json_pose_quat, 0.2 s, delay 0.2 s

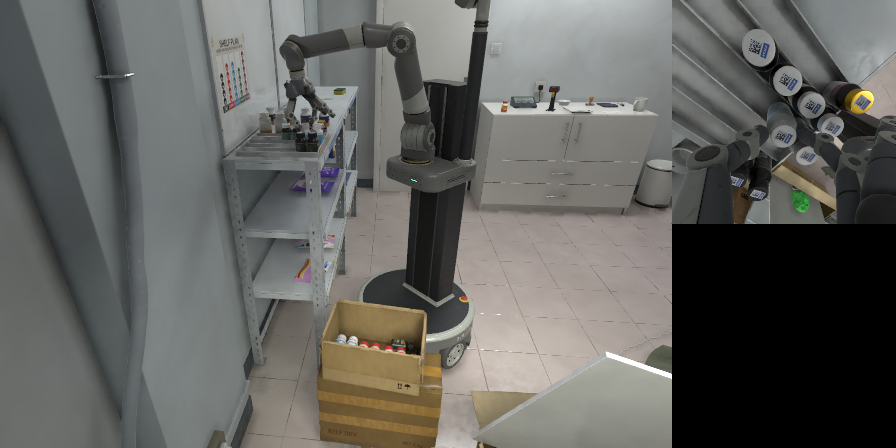R 437 -272 1192, -11 1 -99, -99 3 11, 40, tips 0 -33 176, 30 121 160, 0 30 178, -30 119 162. Base. Camera 1325 1140 1577, -53 -72 -46, -80 60 -3
{"arm": {"position": [0.437, -0.272, 1.192], "rotation": [0.036, 0.696, -0.716, -0.039], "gripper": 0.040, "thumb": [0.000, -0.033, 0.176], "index": [0.030, 0.121, 0.160], "middle": [0.000, 0.030, 0.178], "ring": [-0.030, 0.119, 0.162]}, "base": [0.000, 0.000, 0.000]}

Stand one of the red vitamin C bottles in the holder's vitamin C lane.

{"arm": {"position": [0.445, -0.219, 1.231], "rotation": [0.038, 0.743, -0.668, -0.034], "thumb": [0.000, -0.032, 0.176], "index": [0.030, 0.125, 0.156], "middle": [0.000, 0.031, 0.178], "ring": [-0.030, 0.124, 0.157]}}
